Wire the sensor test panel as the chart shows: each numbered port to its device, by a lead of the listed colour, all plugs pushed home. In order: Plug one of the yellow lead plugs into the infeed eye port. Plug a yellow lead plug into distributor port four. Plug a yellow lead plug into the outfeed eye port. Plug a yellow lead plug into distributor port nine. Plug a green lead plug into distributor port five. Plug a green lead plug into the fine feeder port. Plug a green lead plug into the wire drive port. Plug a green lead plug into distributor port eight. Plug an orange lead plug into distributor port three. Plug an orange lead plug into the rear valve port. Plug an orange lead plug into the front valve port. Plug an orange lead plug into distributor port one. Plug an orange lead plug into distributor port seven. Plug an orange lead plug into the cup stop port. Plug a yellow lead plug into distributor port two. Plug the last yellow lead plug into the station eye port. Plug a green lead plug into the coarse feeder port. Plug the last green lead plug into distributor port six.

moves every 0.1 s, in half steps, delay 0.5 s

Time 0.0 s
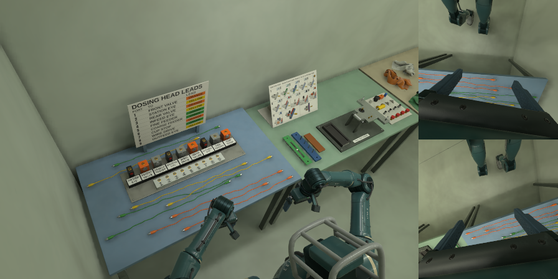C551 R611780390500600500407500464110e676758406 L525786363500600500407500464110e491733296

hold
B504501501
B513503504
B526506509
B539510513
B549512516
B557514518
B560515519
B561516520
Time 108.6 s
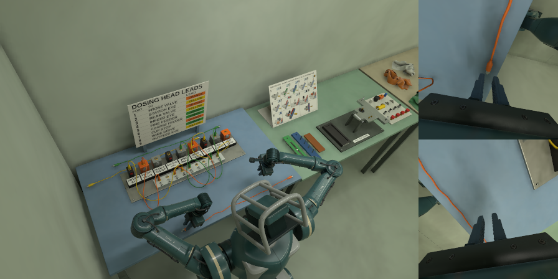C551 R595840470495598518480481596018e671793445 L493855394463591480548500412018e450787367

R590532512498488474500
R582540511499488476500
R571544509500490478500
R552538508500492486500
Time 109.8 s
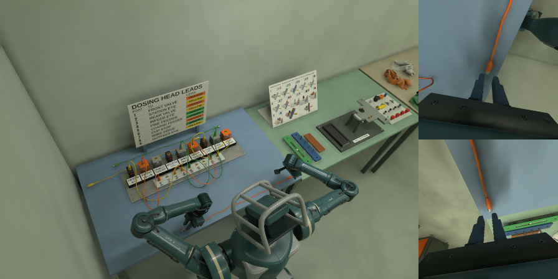C551 R645854477537591520452500588018e688805424 L493855394463591480548500412018e450787367

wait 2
R496510502 L500510500
R492520504498502499500 L501522503498498499500
R492530504 L499532504
R495536504 L499536504
R496534502 L500532500
R497528501 L500524500
R500518500 L500516500
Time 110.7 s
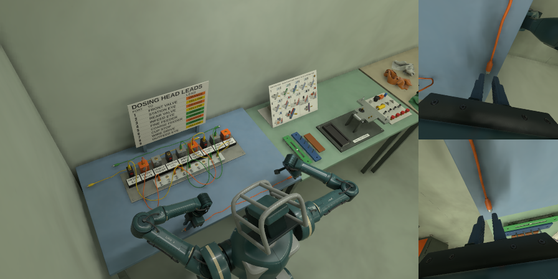C551 R645855477537591521452500588018e688805424 L493856394463591480548500412018e450787367

R500510500 L500510500
R500508500
hold
hold
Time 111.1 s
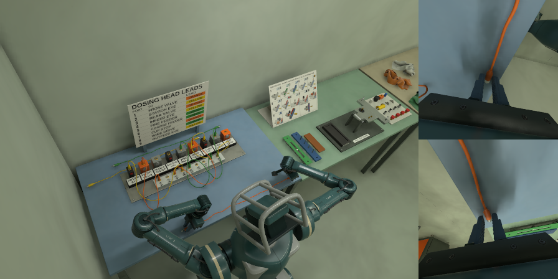C551 R643862478538591519453501588018e686805427 L493862394463591479549499413018e450791369

R500506500500500500493 L500506500500500500493
hold
R500504500 L500504500
R502502501 L499502502
hold
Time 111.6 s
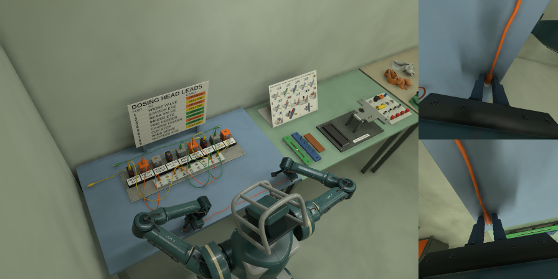C551 R643864478538590520453500588018e686804427 L493864394463591479548500413018e450792370

L499502502500500500497
hold
R501500503 L499500502
R498492506 L497492505
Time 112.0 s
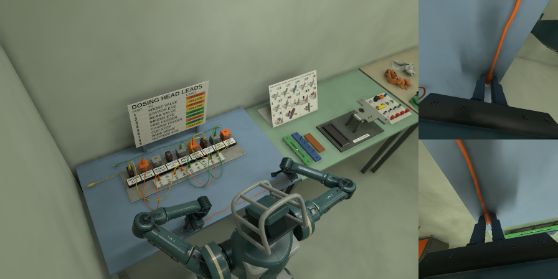C551 R643864477538590520453500588013e686805427 L493864394463591479548500412014e450792370

R492478512 L496478514
R476454518 L498456528e506468502
R463438523 L502440540
R461442519e471478536 L505442542
R467454514e474474531 L507454536e517464514
R478474507 L504474519e513474509
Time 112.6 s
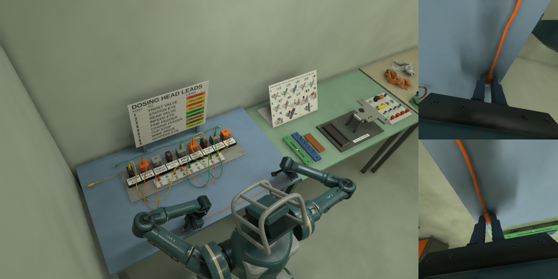C551 R643863478538590520453500588013e686805427 L492863395463591479548500412013e450792370

hold
L500500500
hold
hold
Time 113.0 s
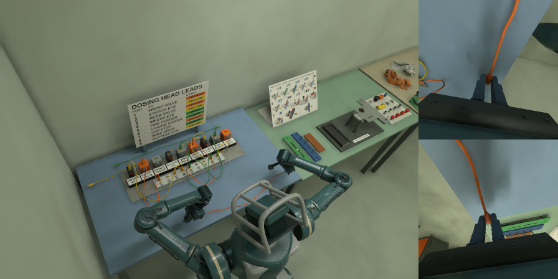C551 R636851483538590520453500588013e682802434 L493852403463591479548500413013e453785371

hold
R491492506500508507500 L506492513507502493500
R479480513502516516500 L512484529516504484500
R464464522507528526500 L519472551528508473500
R449452529507540536500 L528462569539510463500
R442442533507546541500 L533456580545508458500
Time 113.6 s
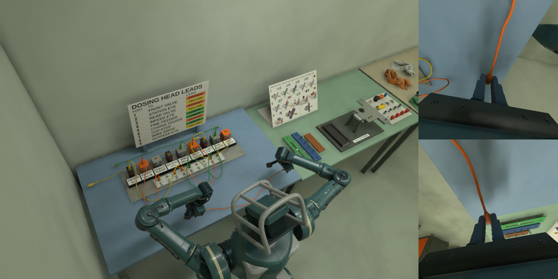C551 R634849483538590520453500588013e680799436 L493849405463591479548500413013e455782372

R438440535507548543500 L534460583546502456500
R437442537508548546500 L534470583545490458500
R434448540509544547500 L535480581542478458500e486524481
R427458545510534550500 L535488581541468457500
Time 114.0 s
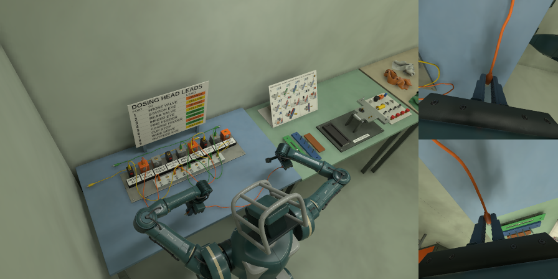C551 R630845486530594518464494593013e678798438 L496846411473596491546504411013e452782369

R418468546510526553500 L533492580538462458500
R412480552513518557500 L533494580538460458500
R407486556514512558500 L535494581539458456500
R407488556514510558500 L534496578538460458500
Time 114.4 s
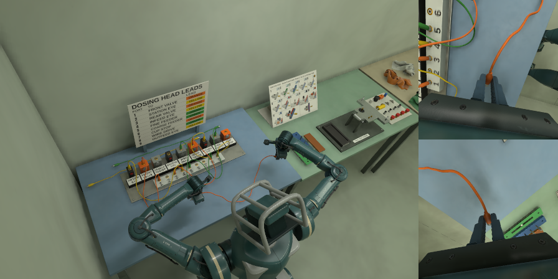C551 R617832493505599517502483599013e674794441 L503838428503597523549519415013e448786362

R406490555514510558500e492508509 L534498578537462460500
R408492554515510556500 L531506576533464465500
R411496554515510553500 L526518573527468470500
R419510549512506547500 L521532569522472478500
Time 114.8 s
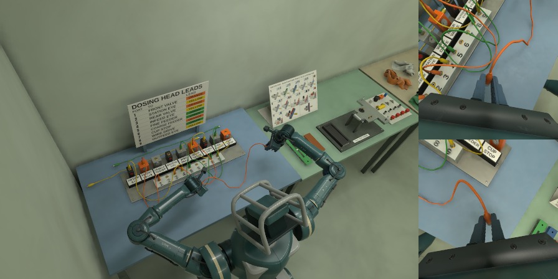C551 R599825503472592526530483594013e672794443 L510836445520582553575522437013e447792362

R431522545510502536500 L515544563516478487500
R443538542505498525500 L513546559512480489500e537558542
R448548538503496517500 L510544553510482492500
R455550535502494511500 L509532537506488494500
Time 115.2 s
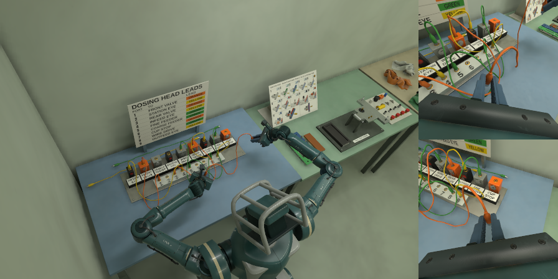C551 R580823515440571537543489590013e670795446 L517836462522559578593510466013e449803368

R461544529503496509500 L506520523505494496500
R471534522503498507500 L504510512
R482522512501498503500
R491510506 L502502501
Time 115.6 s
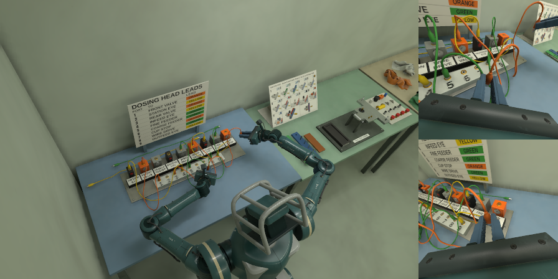C551 R564827525424550542547497588013e663800452 L520844476514546588599502483013e456818378

hold
hold
hold
hold
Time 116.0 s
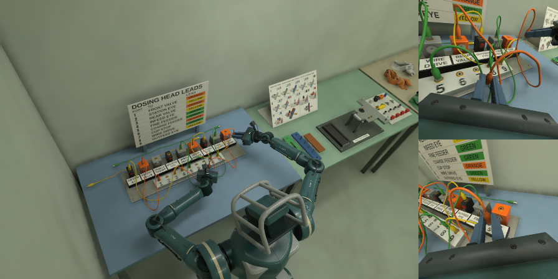C551 R556836531420543541545500589013e654807457 L521849482510542590599500489013e460823382

hold
hold
R495502511501500503500 L492500512
R487502523 L484500528
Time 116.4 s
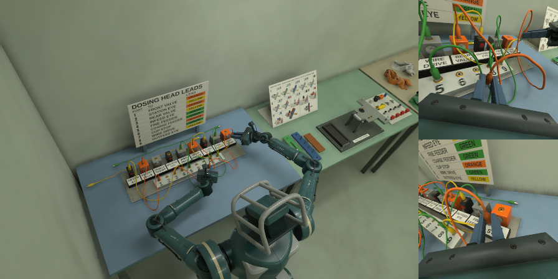C551 R555837532419543540544500590013e653808457 L522849482510542590599500489013e460824382

R479504539 L475500548
R472504549 L471500558
R470506552 L473502552e512486518
R473506547502500501495 L480504537500500500495e510488514
R484506530 L489508519e507500507
R493510514 L497512508e503506502
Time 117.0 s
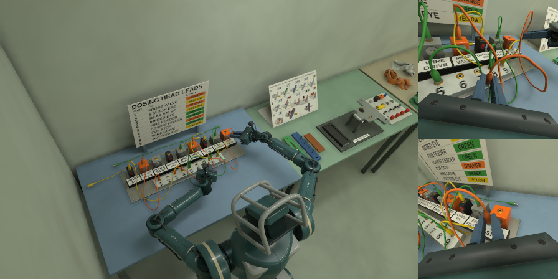C551 R553837534419542540544500590013e651809458 L520849485510542590599500489013e461823382

R498510506 L499516502
R499512502 L498520499
R500516500 L500524500
R500520500 L500528500
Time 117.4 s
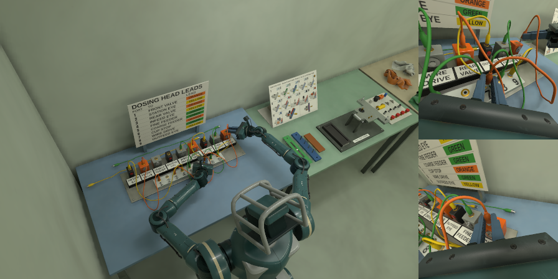C551 R548838545418542540544500590013e637812462 L515850495510543590599500489013e463821386

R499526502498500499500 L499532502
R499530502 L499534502
R499532502
R499534502
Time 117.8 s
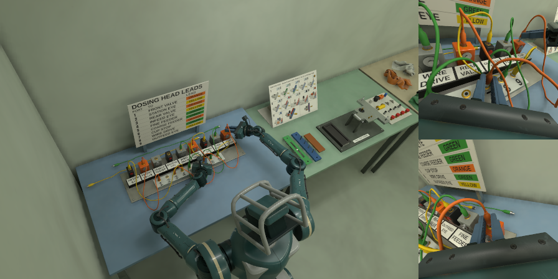C551 R547840547418541540544500590013e634814463 L514852496510542590599500489013e464823386

R499528502
hold
hold
R499518502 L499520502
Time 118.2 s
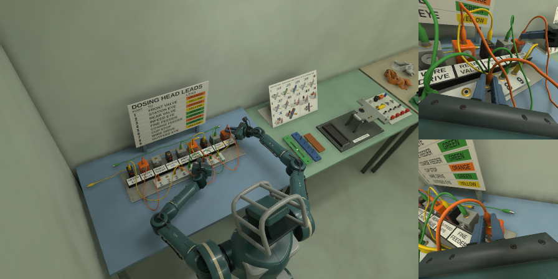C551 R547842547418540541545500590013e634816462 L514854496510540591599500489013e465825386

R499512502 L499512502
R499504502 L499504502
R499496502 L500496500
hold
R500494500 L500496500
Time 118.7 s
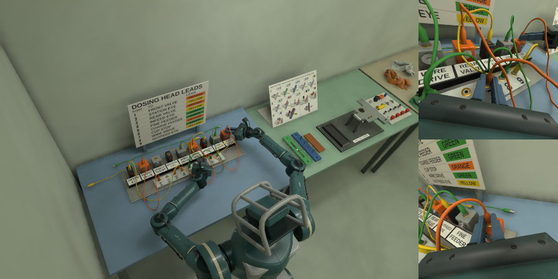C551 R547843547418539541545500589013e634817462 L514854496510540591599500489013e465825386

hold
hold
R500496500502500501514 L500496500502500501515
R500496500502500501507 L500498500502500501507
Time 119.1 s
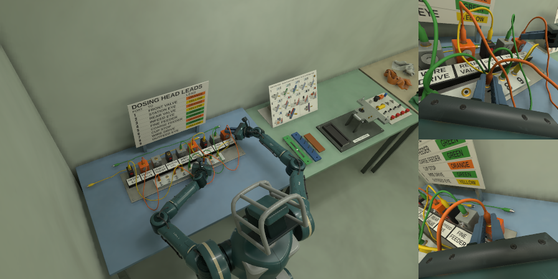C551 R547843547418542540544500590013e634816463 L514854496510543590599500489013e464824386

R500504500
L500508500
hold
hold
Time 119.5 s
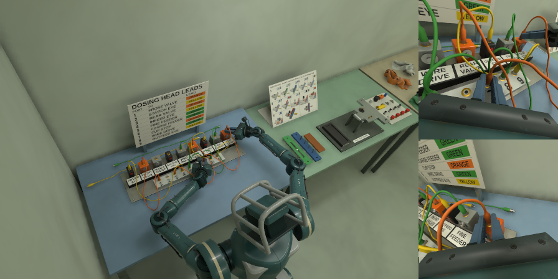C551 R547843547419542540544500590013e634815463 L514854496510543590599500489013e464824386

hold
R501502498 L501500498
R509498494 L499496490
R520490492 L497490479e486490488
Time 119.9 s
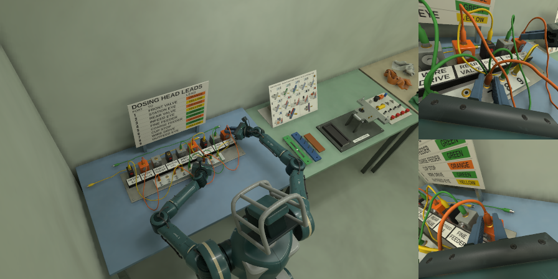C551 R546843547419542540544500590020e634815463 L514853496510543590599500489020e464824386

R536478486 L494480462e473484475
R548468479 L491466448
R558452478 L487450441
R562440479498498499500 L481438439
R558438474499496490500 L469436438493502503500
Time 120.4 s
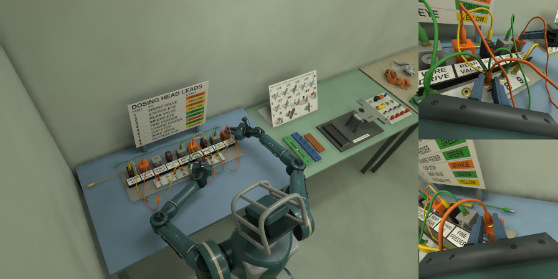C551 R547843546418542540544500590020e635815462 L514853495510543590599500489020e464824385

R557446466499490480500 L457438438488504507503e458428448
R552460451501484467500 L443448438482508509500
R551476438500478454500e527448485 L431462437475510512495e479454459
R548484431501474445500e512466493 L423470439471512514500e473434432
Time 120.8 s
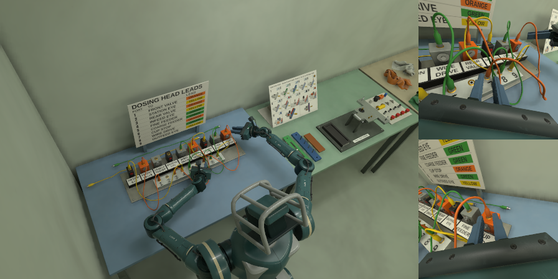C551 R557836543419542541545500590020e647811460 L512846485510542590599500489020e457820379

R548486429501474441500e509456489 L420474437471514514500e477424430
R548490429501474441500e506450492 L419468438473512515500e486446438
R547486426501472441500 L420474437470512516500e490472447
R545492429500472440500 L421472438468514515500e495476458
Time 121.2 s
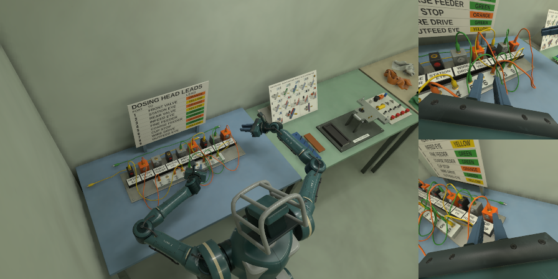C551 R569824535423553535538494592020e657803455 L503834472510550586599504486023e448807367

R544490434500472440500 L421472438467514517500e497474464
R542490437500472440500 L419472438469512518500
R537492441500472440500 L419472438470512516500
R536492442500472440500 L419474438470512516500
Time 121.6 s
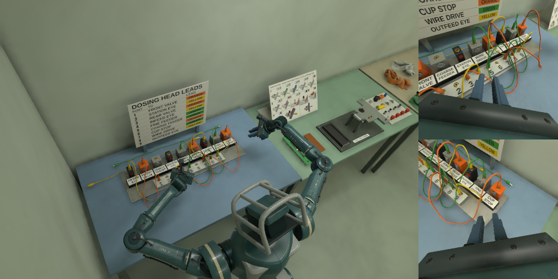C551 R579821520445580524515481597020e660793453 L487827459511567573597510476018e444795353

R536492442500472440500 L417476440469512518500
R537492445500474442500e481460497 L415482441469512518500
R533494450501476448500e482450491 L411486443467512517500
R524494461501482460500e486454488 L408492443467512517500
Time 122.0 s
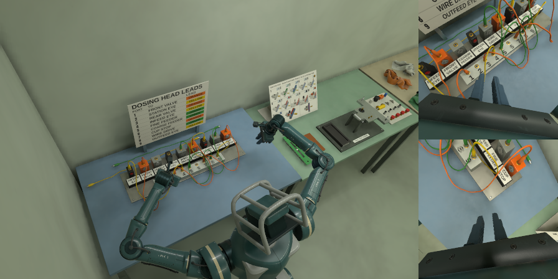C551 R589818506480596517487480597020e658787452 L470822445508583555592515464018e443791344

R515496474499488473500e488468492 L409494446468512519500
R508498488e493482496 L410496447468512519500
L409494446468512519500
L410496444468512519500
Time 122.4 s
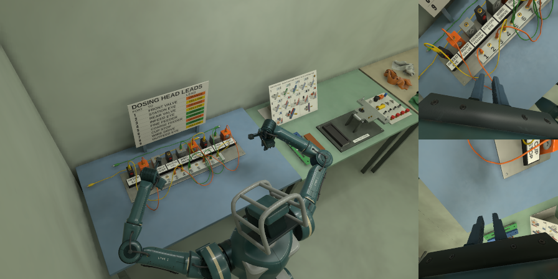C551 R597817494518597518462490592020e654780453 L453816432502593535587516453018e443788341

L407496445468512519500
L409494446469512518500
L409494446469512518500
L413496447469512518500e505486511
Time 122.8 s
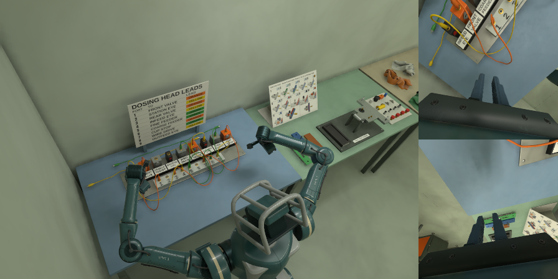C551 R601816488536591521452499588020e652773451 L434815420493599513580513441018e443785342

L421496452472512517500
L438494463478508514500
L460498478486504510500
L481498489491502506500
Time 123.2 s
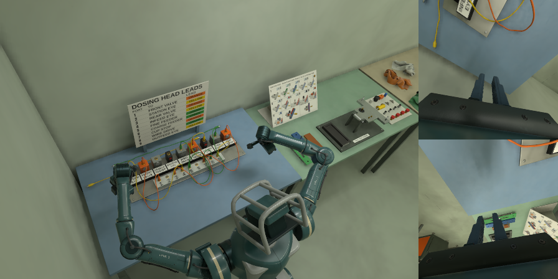C551 R601816488536591520452499588020e652773451 L415813408481598492572508431018e444783344

hold
hold
B500500499
B506504490
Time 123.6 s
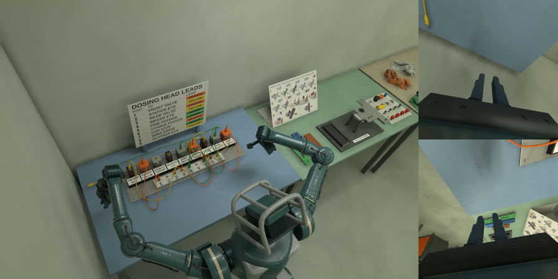C551 R601816488536591520452499588020e652773451 L399812398470592475566501425018e445781346

B517511473
B529518455
B538522443
B542524438
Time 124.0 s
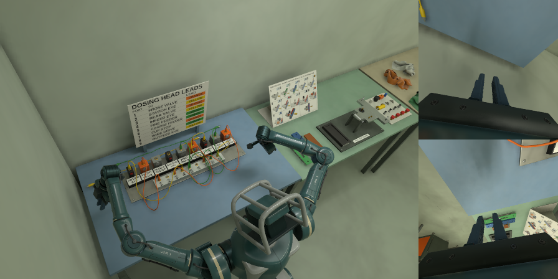C551 R601816488536591520452499588020e652773451 L396812397468590472565499424018e445781346

B540522440
L500500500 B533519449
B523514464
B511507482
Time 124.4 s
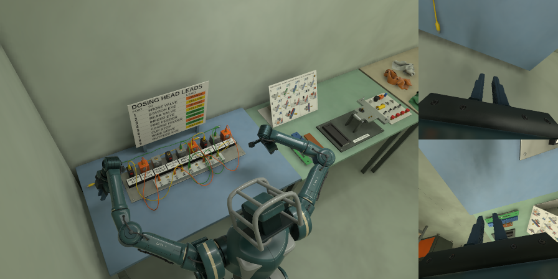C551 R605815489537591518459499591020e653773449 L394812413466590474559500420018e439781359

hold
hold
hold
hold
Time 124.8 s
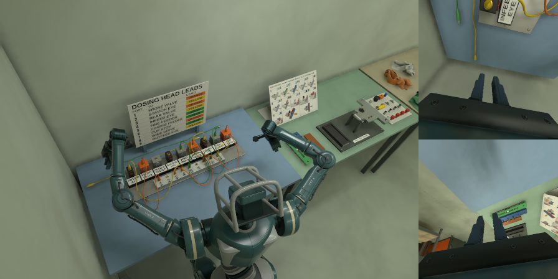C551 R613816494540591511475500597020e653773445 L391813455462590480545499411018e427781394

hold
hold
L490510497500500500503
L477522495
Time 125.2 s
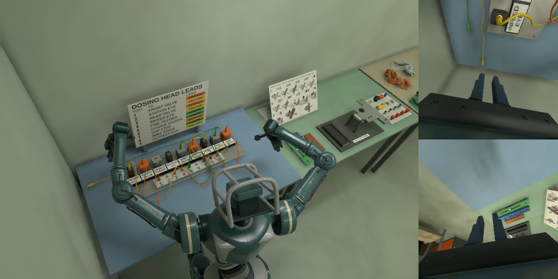C551 R615816493540591510478499598020e653773444 L392812462461590482542500409018e425781400

L458542488
L442556485
L432564482
L428568481502500501500
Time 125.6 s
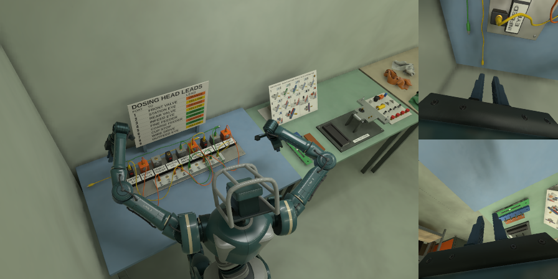C551 R615816494540591510478499598020e653773444 L392812462461590482542500409018e425781400

L430572482
L434572483
L442574485
L449574488
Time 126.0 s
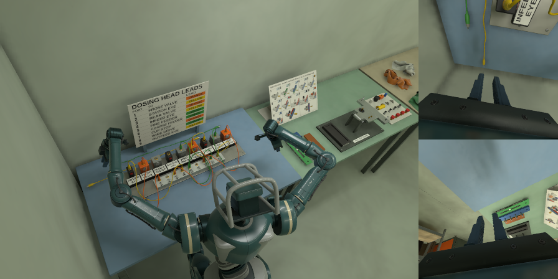C551 R614816494540591510478499598020e653773444 L382822460461590481542499409021e423785398

L457570490502500501500
L463564492
L475548494
L484530497500500500500
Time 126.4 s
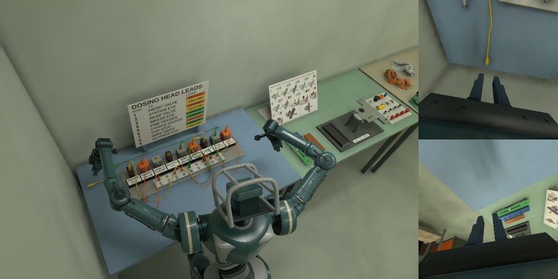C551 R614816494540591510478499598020e653773444 L367837455461590482542500409021e422791397

L492516498
L497506501
L500502500
hold
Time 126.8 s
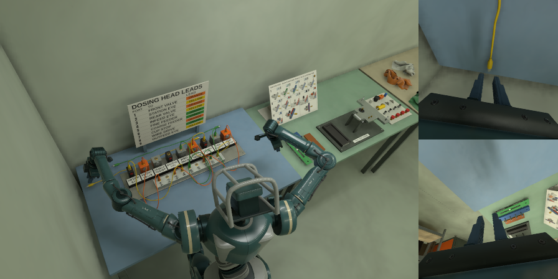C551 R614816494540591510478499598020e653773444 L359852453461591482542500409021e422798400

hold
hold
hold
hold
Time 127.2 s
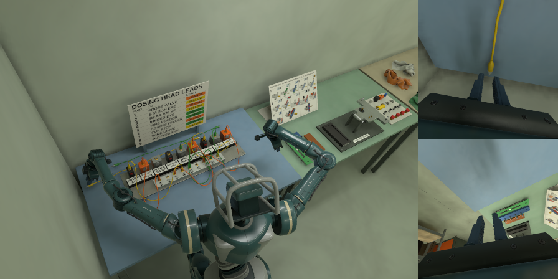C551 R614816494540591510478499598020e653773444 L357855453462591482542500409021e423800402

L501500498
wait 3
L502510501
L503520499500498500500
L503530497
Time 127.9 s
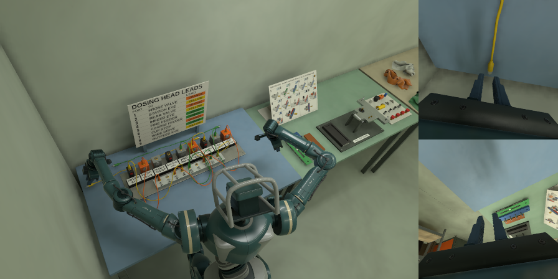C551 R614816494540591510478499598020e653773444 L357855453462591482542500409021e422800401

L503536499
L500532500
L500526500
L502516501
L502510501
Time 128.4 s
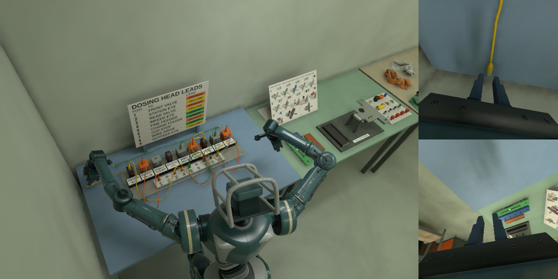C551 R614816494540591510478499598020e653773444 L358857452462591482542500409021e422801401

L500506500501500498500
hold
hold
L500506500500500500490
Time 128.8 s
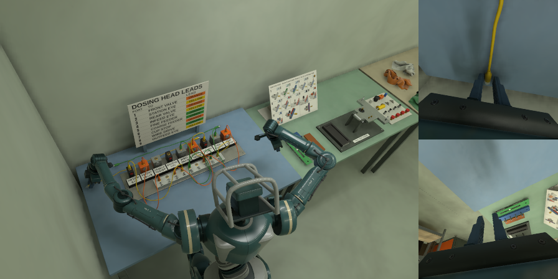C551 R614816494540591510478499598020e653773444 L358864452462591482543500410021e422804401

hold
L499504504
hold
hold
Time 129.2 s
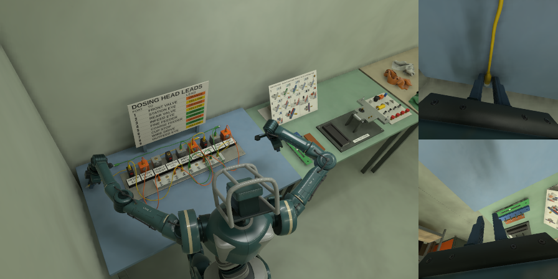C551 R615816494540591510478499598020e653773444 L358864452462591482543500410021e422804402

hold
L499502502
hold
hold
